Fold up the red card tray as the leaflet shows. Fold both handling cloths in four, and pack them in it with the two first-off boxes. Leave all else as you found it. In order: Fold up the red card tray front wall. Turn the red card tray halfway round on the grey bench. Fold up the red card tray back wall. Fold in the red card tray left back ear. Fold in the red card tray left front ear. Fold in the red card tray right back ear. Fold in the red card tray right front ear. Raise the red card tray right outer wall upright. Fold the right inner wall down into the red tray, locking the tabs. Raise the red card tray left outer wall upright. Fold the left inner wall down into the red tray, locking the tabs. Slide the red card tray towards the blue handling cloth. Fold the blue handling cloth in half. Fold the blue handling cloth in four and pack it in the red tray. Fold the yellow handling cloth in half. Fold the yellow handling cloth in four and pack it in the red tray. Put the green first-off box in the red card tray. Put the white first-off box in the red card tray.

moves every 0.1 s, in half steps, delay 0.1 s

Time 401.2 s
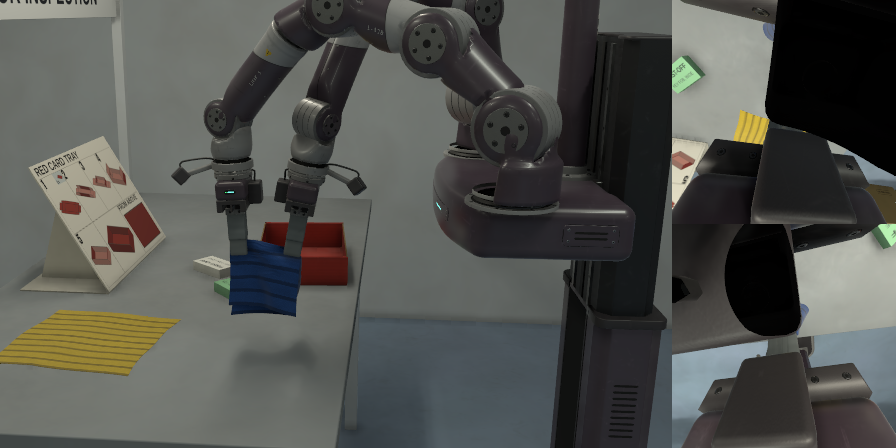C515 R479603578482598501503499600002e523487595 L457604579506600500496500400003e500499555

R503538499 L503538499
R503532499 L503532499
R502516501 L502516501
L502504501
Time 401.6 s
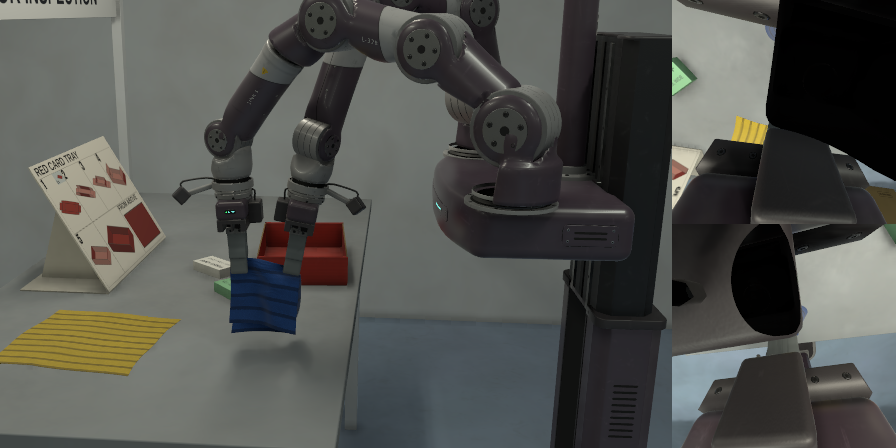C515 R479611578482598501503500600002e519493593 L457612579506600500496500400003e498504556

hold
R503498499
hold
hold
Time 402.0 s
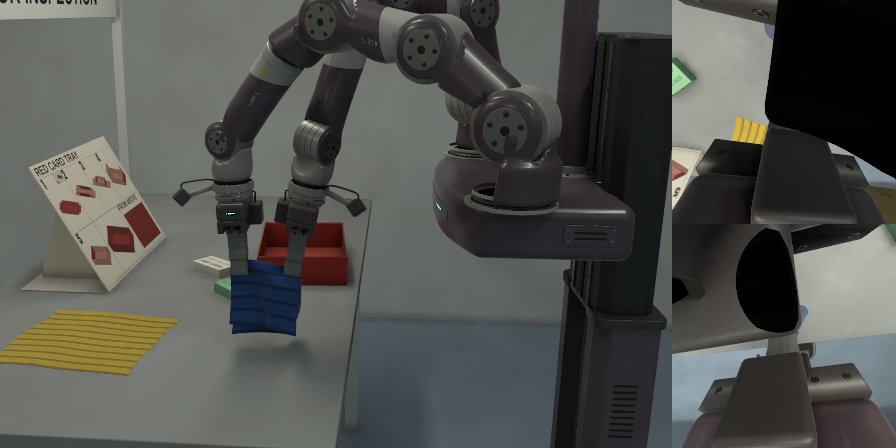C515 R479611578481598501503500600002e519493593 L457612579506600500496500400003e497505556

hold
hold
B499495500
B498486501
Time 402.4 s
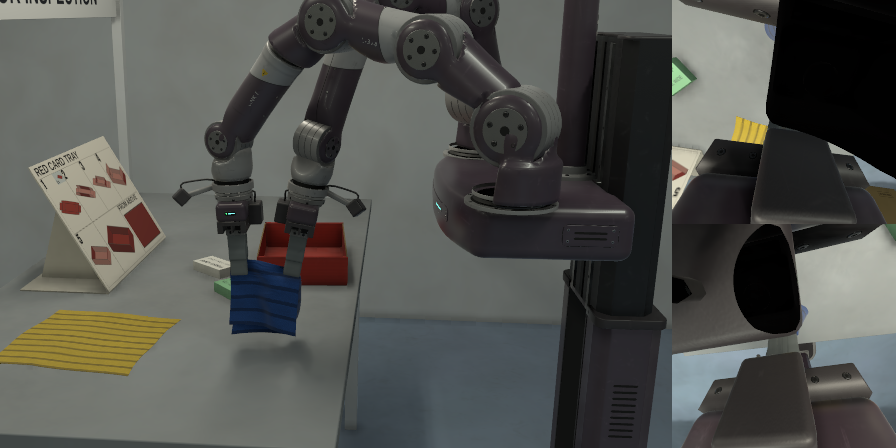C515 R479611578482598501503500600002e519493593 L457612579506600500496500400003e497505556

B497476503
B496466504
B495457504
B494448504
